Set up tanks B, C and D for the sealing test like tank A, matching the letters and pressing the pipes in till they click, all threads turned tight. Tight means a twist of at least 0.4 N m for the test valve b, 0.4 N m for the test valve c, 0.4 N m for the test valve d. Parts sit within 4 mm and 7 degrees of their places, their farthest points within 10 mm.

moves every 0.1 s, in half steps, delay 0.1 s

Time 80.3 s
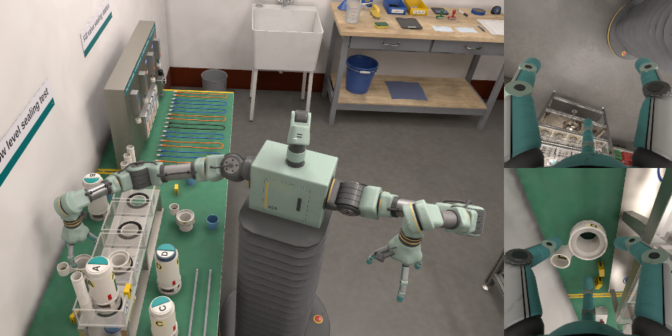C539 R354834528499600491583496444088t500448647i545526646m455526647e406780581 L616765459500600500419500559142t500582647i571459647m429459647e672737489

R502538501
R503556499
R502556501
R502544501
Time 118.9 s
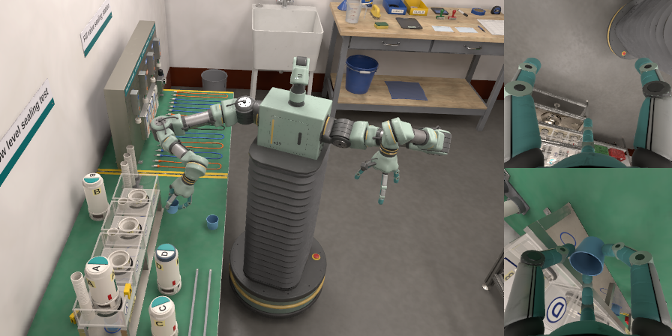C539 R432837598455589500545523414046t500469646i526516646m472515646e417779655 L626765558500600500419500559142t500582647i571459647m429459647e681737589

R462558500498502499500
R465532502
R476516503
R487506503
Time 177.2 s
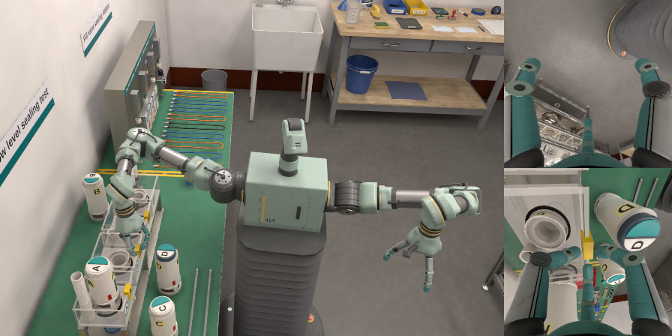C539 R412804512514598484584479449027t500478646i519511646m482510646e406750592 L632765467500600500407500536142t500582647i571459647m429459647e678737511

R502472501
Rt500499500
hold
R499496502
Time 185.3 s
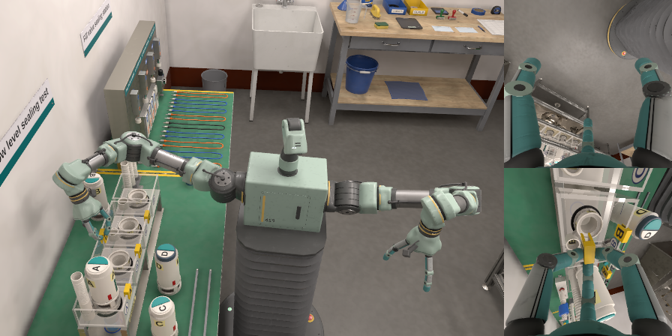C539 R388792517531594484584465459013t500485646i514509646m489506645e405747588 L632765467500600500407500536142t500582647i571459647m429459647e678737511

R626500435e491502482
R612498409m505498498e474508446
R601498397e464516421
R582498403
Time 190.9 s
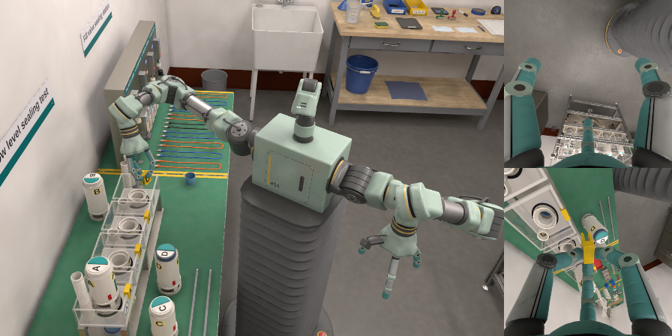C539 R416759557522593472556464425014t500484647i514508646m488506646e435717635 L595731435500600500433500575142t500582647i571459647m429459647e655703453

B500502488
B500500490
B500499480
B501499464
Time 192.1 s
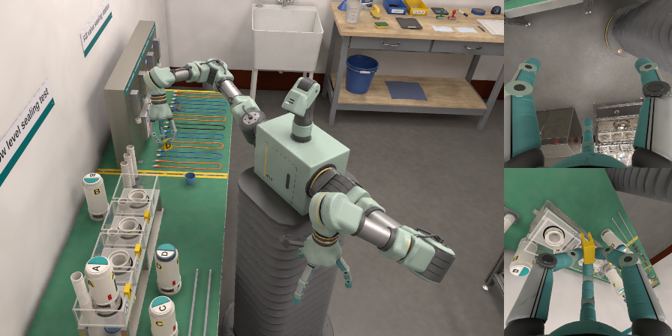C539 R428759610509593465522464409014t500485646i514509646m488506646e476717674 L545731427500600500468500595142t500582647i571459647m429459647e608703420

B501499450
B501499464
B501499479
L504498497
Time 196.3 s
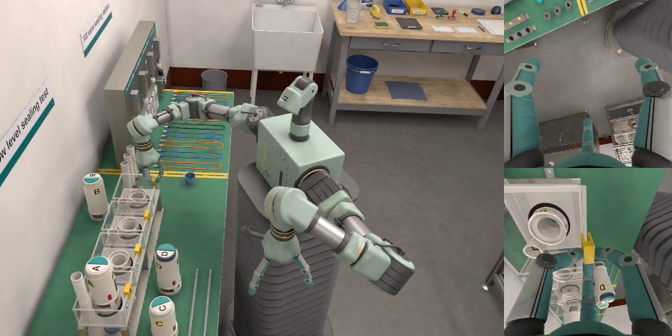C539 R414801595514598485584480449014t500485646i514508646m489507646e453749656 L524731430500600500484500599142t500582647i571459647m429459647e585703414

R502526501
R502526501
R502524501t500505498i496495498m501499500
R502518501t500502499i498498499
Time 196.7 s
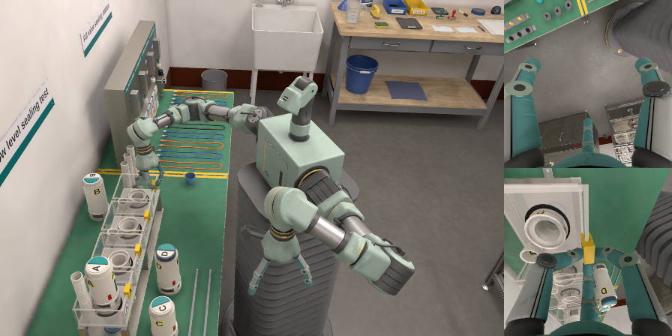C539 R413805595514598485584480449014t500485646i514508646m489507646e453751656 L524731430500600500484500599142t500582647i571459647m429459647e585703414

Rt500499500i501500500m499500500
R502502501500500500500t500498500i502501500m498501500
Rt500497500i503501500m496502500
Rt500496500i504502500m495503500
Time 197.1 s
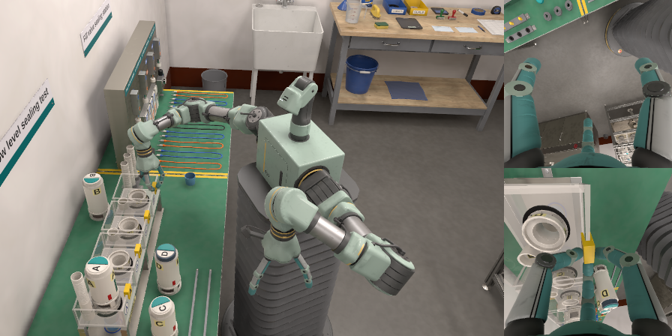C539 R413807595514598485584480449017t500483647i516509646m488507646e454752656 L524731430500600500484500599142t500582647i571459647m429459647e585703414

Rt500495500i504502500m492505501
Ri502501500m491505501
Rm492505501
Rm494503501
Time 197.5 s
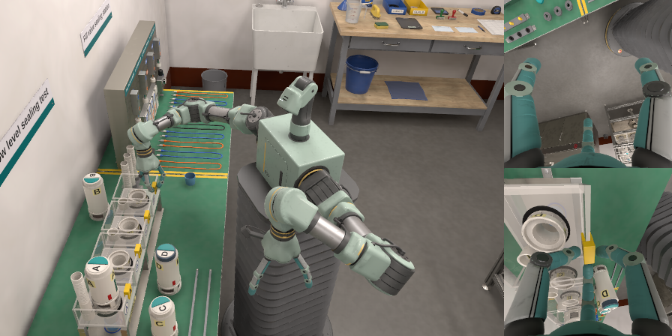C539 R413808595514598485584480449028t500478647i520511646m482510646e454752656 L524731430500600500484500599142t500582647i571459647m429459647e585703414

R503496499m496502501
R502486501m500500501
R502474501m502499500
R502462501m503498500
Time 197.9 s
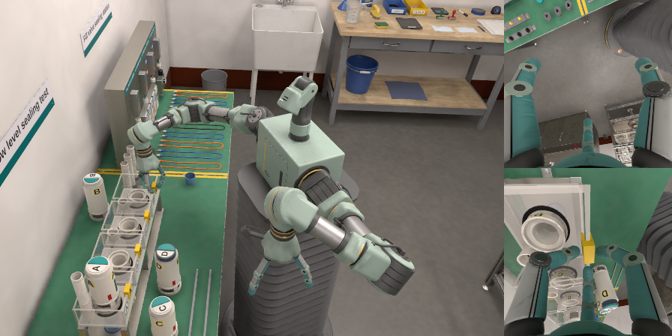C539 R413807595514598485584480449032t500477647i520511646m476514647e454752656 L524731430500600500484500599142t500582647i571459647m429459647e585703414

R502456501
R504460502m502499500
R504470502
R504482502
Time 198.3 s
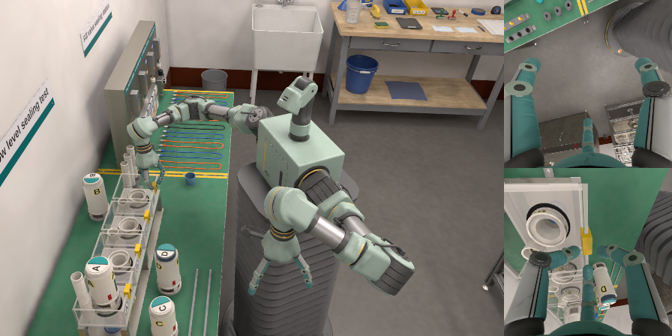C539 R413802595514598485584480449030t500477647i520511646m479512647e453750656 L524731430500600500484500599142t500582647i571459647m429459647e585703414

hold
hold
hold
hold
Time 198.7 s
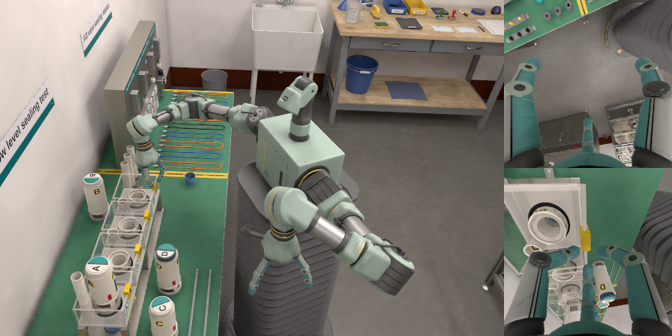C539 R413800595514598485584480449030t500477647i520511646m480512647e453749656 L524731430500600500484500599142t500582647i571459647m429459647e585703414

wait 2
R508496475502508501500t500491500i507504500m493504500
R517492446504516502500t500483500i515509500m486508500
R528490406504528505500t500476500i521512500m479512500
R537488380506536505500t500474500i524514500m476514500
R542488362508540506500t500480500i518511500m481511500
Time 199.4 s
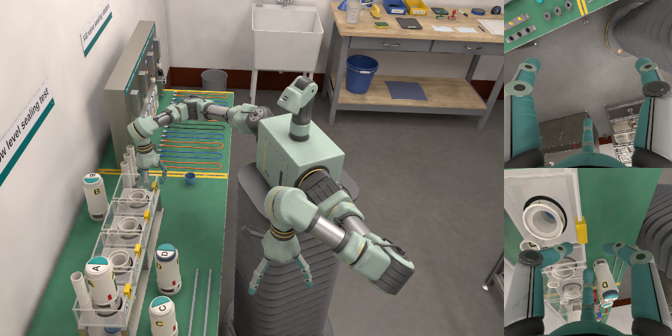C539 R415799589512598485580481443058t500462647i532518647m468518647e451749653 L524731431500600500484500599142t500582647i571459647m429459647e585703414

R546490355509542505500
R544494354509544505500i505503500m495503499
R544498354509544505500t500499500
R544500354509544505500
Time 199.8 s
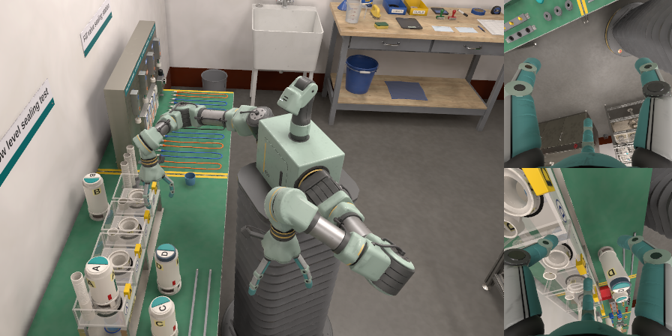C539 R421798568507599488567487427099t500442647i549529647m450529647e442750640 L524731430500600500484500599142t500582647i571459647m429459647e585703414

R546504355509544505500
R546508355510544503500
R546514355510546503500e466496343
R543518356510544503500e477498335
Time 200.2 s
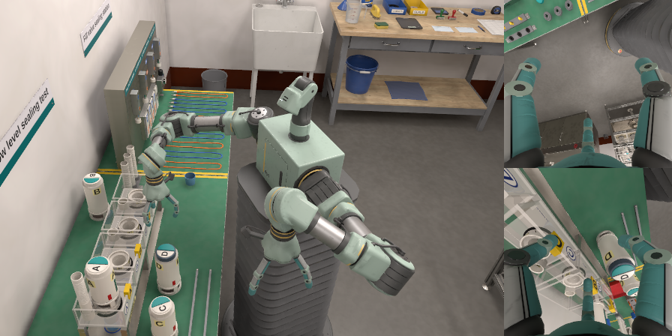C539 R428799545502600492548492413100t500442647i550529647m450529646e434749619 L524731430500600500484500599142t500582647i571459647m429459647e585703414

R543520360510544503500e489500339
R537518382508536502500
R530514407506530501500
R520510440504520500500
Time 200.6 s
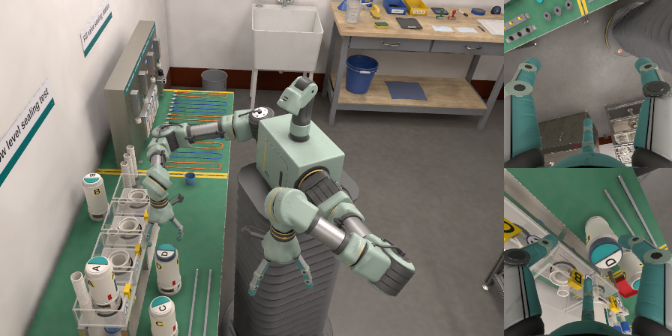C539 R435803522500600499525499403100t500442647i550529647m450529646e431748591 L525731430500600500484500599142t500582647i571459647m429459647e585703414

R513506466
R506502483500506500500
hold
hold
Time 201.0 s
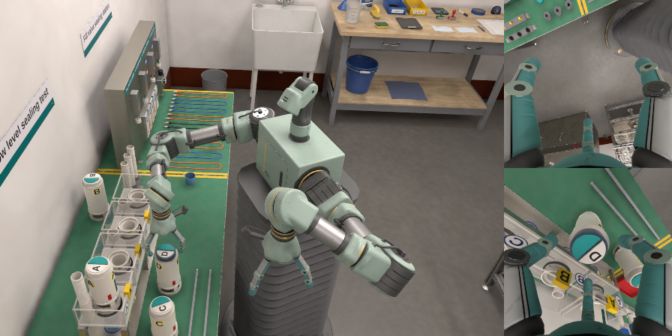C539 R437804516500600500519500402100t500442647i550529647m450529646e432748586 L525731430500600500484500599142t500582647i571459647m429459647e585703414

hold
hold
hold
hold
hold
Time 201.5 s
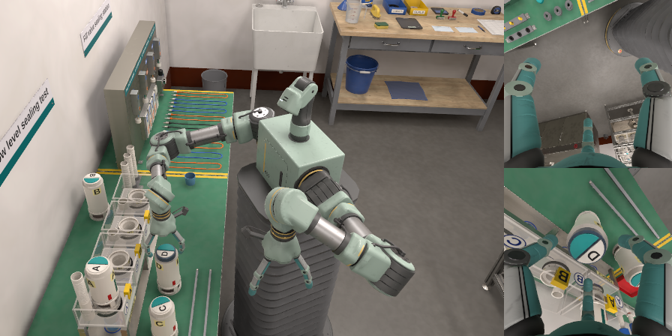C539 R437804515500600500518500402100t500442647i550529647m450529646e432748585 L525731430500600500484500599142t500582647i571459647m429459647e585703414

hold
R502496505
R501496507
hold
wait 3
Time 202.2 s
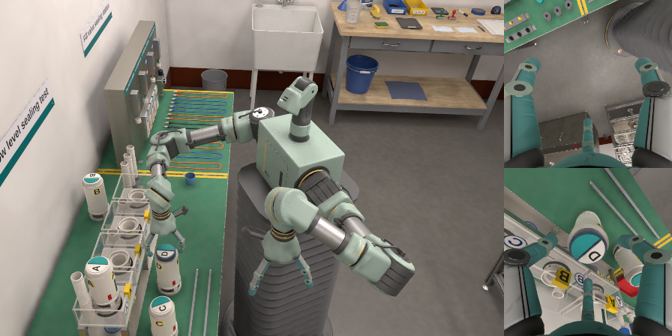C539 R437804516500600500518500402100t500442647i550529647m450529646e432748586 L525731430500600500484500599142t500582647i571459647m429459647e585703414

R500524504
R502550505
R502582505
R502600505
R503600504e527582500
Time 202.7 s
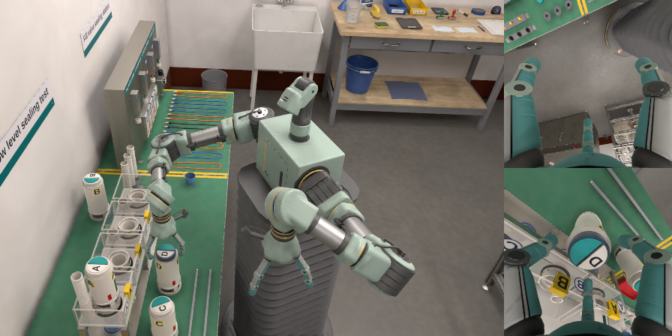C539 R437810516500600500518500402100t500442647i550529647m450529646e433752586 L525731430500600500484500599142t500582647i571459647m429459647e585703414

R503588504
R503562504
R501538503
hold
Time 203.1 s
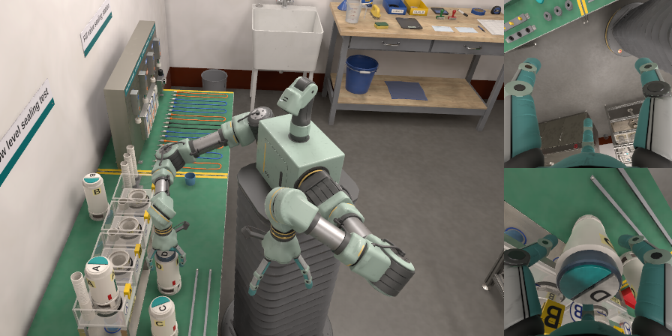C539 R437824516500600500518500402100t500442647i550529647m450529646e436763586 L525731430500600500484500599142t500582647i571459647m429459647e585703414

hold
hold
Rt500505500i497498500m504498500
Rt500513500i490494500m511494500
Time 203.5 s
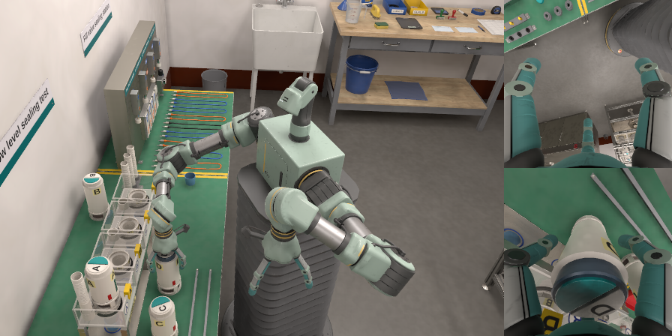C539 R437827516500600500518500402100t500442647i550529647m450529646e437765587 L525731430500600500484500599142t500582647i571459647m429459647e585703414

hold
Ri490494500m510494500
Rt500504500i496497500m504497500
Rt500500499i499500500m501499500
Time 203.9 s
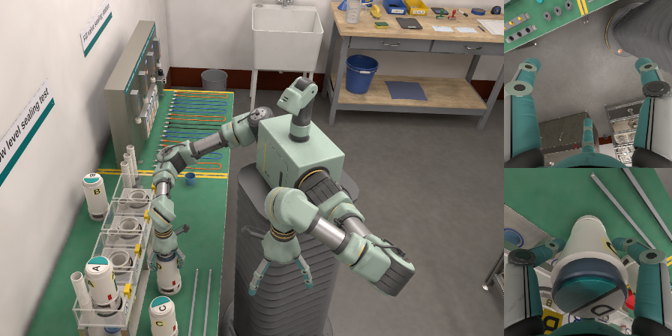C539 R437827516500600500518500402078t500454647i541524647m458524647e437765586 L525731430500600500484500599142t500582647i571459647m429459647e585703414

Rt500520495i475486493m525486493
Rt500539486i453474477m547474477
Rt500550475i442467458m558467458
Rm557468459
Rt500546477i444468460m556468461
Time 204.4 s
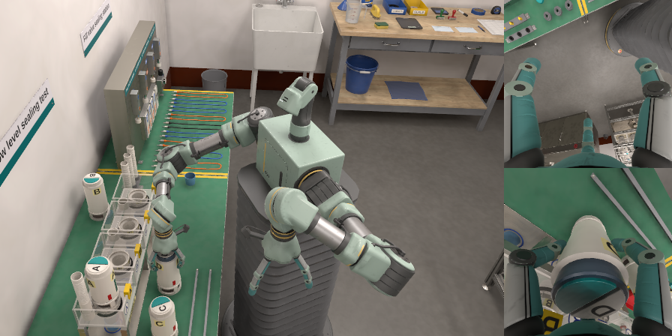C539 R437827516500600500518500402074t500458646i540523646m460523646e437765587 L525731430500600500484500599142t500582647i571459647m429459647e585703414

Rt500544479i446468463m554468464
Rt500542481i447469466m553468466
Rt500541482i448469467m552469467
Rm551469468
Rt500540483i448470468
hold
hold
R502496501
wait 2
R501482503
R502464505
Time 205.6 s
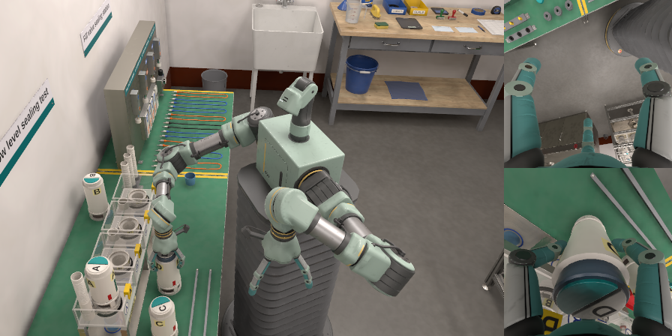C539 R437827516500600500518500402074t500458645i540524646m460524646e437765586 L525731430500600500484500599142t500582647i571459647m429459647e585703414

R503436524498492499500
R506412546498484499500
R503394572500476500500m552470468
R504386588500470500500
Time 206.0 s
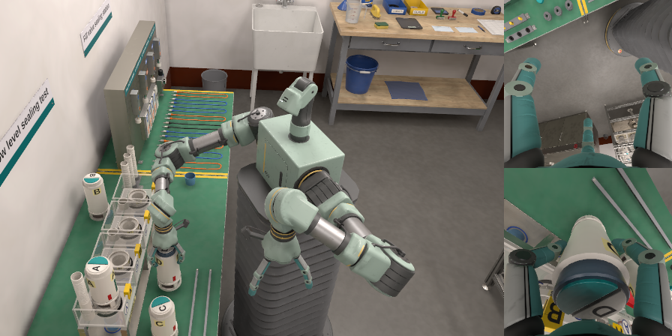C539 R437818519500600500523500403074t500458645i540524646m460524646e434757592 L525731430500600500484500599142t500582647i571459647m429459647e585703414

R501382598500466500500e480426586
R498382600500464500500
R493380600500462500500
R491382601503462499500
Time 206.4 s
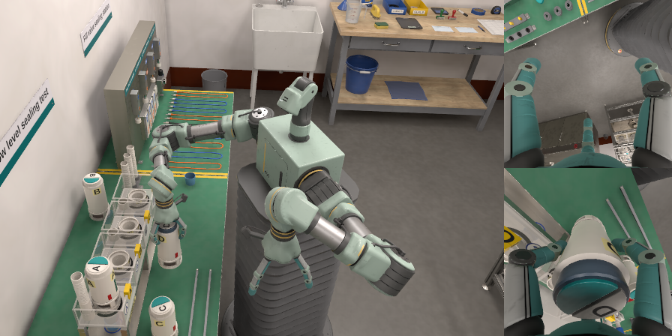C539 R437803531500600499537499407074t500458645i540523646m461524646e431748602 L525731430500600500484500599142t500582647i571459647m429459647e585703414

R487382599501460498500
R482382601501460498500
R476386603500458500500
R470392606500456500500i447471468m551470469
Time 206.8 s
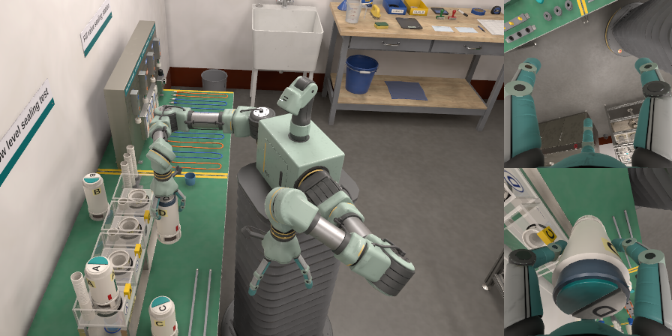C539 R435785546500600500555500417074t500458645i540523646m461524646e431736616 L525731430500600500484500599142t500582647i571459647m429459647e586703414

R462404609500454500500e528458589
R453420613502452501500
R443440610502450501500
R436458611502448501500
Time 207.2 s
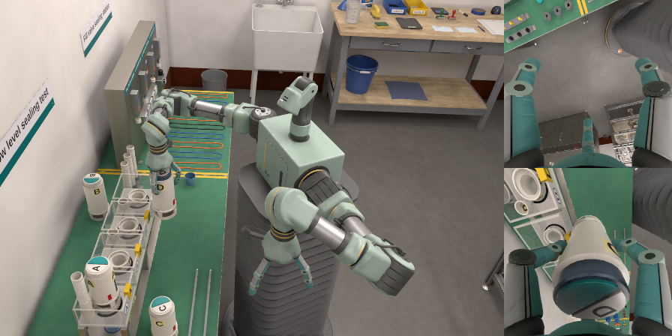C539 R429770562500600499573499432074t500458645i540524646m460524646e435728631 L525731430500600500484500599142t500582647i571459647m429459647e586703414

R429476607500448500500e532502564
R423488604500448500500e530508556
R416498601500448500500e529506549
R411506598502448501500t500539484i448471468m552471469
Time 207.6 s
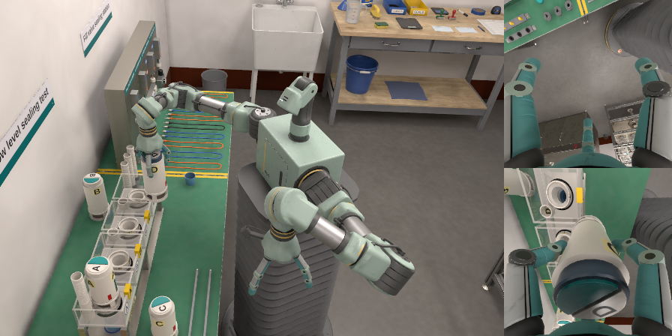C539 R418765578500600499589499454074t500458645i540524646m460524646e440727642 L524731430500600500484500599142t500582647i571459647m429459647e585703414

R406516595502448501500
R403530587502450501500
R416554571500458500500
R438572551499468502500
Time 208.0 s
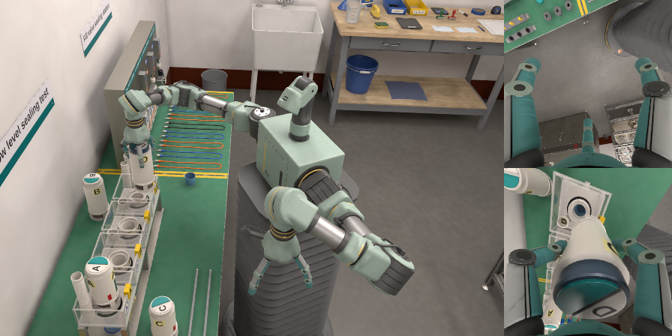C539 R402768594501600500599499483074t500458645i540524646m460524646e443732647 L524731430500600500484500599142t500582647i571459647m429459647e585703414

R465576529
R484564514
R495544504
R502526501
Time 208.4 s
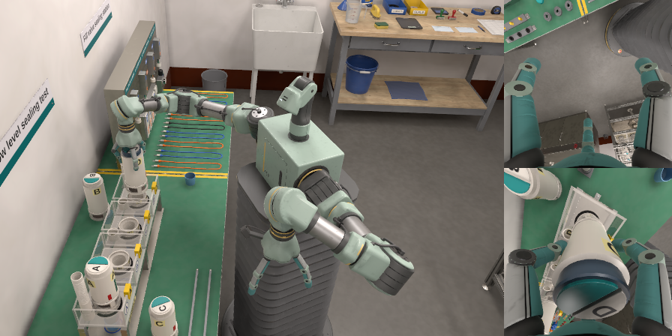C539 R395779599501600499600499494074t500458645i540524646m460524646e444739647 L524731431500600500484500599142t500582647i571459647m429459647e585703414

hold
R503504499
hold
hold
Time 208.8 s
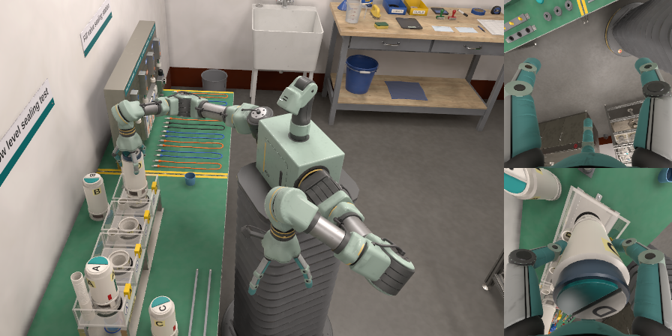C539 R395782599500600499600500494074t500458645i540524646m460524646e444741647 L524731430500600500484500599142t500582647i571459647m429459647e586703414

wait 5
R504496500i448472468m552472468
hold
hold
hold
R500504500501500498500
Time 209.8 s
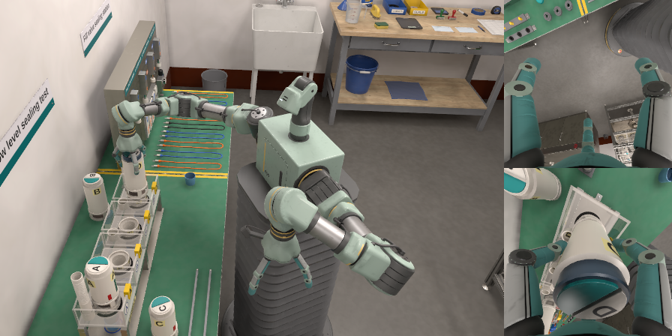C539 R395783599500600499600500494074t500458645i540524646m461524646e444741647 L524731430500600500484500599142t500582647i571459647m429459647e585703414

R498512499
R499520497
R499522497
R501520498
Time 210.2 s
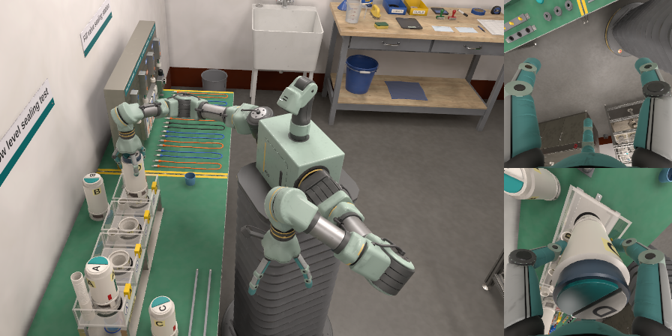C539 R395785599501600500600499494074t500458645i540524646m461524646e444742646 L524731430500600500484500599142t500582647i571459647m429459647e585703414

R502520501
R502520501
R502518501500502500500
R502512501500516500500
